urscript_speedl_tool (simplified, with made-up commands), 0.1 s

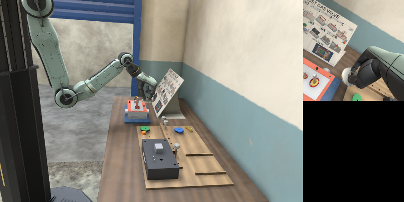R 0 363 1133, 2 99 17, 99 -5 16, 4, tips 19 40 148, 21 72 150, 8 54 76, -13 51 67. Base. Camera 1343, 2 32 95, 100 -7 0

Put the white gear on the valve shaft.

speedl(in_tool([0.235, -0.091, -0.002, 0.06, 0.00, -0.16]), a=5)
rq_move(255)
set_thumb([0.000, 0.000, 0.000])
set_index([0.000, 0.000, 0.000])
set_middle([0.000, 0.000, 0.000])
set_ring([0.000, 0.000, 0.000])
set_base([0.000, 0.000, 0.00])
